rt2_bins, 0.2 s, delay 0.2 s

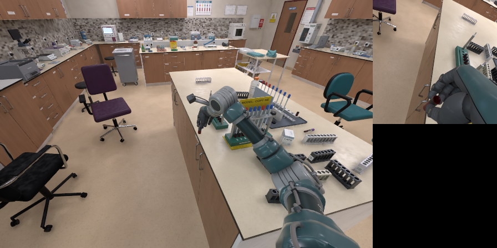R 583 -363 246, 10 19 -98, 88 -47 -1, 7, tips 16 39 123, 22 61 123, 4 60 122, -13 68 122, -28 70 109. Base. Head -29 35. Camera 132 -45 656, 71 -39 -58, -48 -88 0

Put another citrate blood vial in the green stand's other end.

0 128 127 128 128 128 128 255 128 128 128 128 128 128 128 128 128 128 128 128 128 128 128 129 129 128 128 128
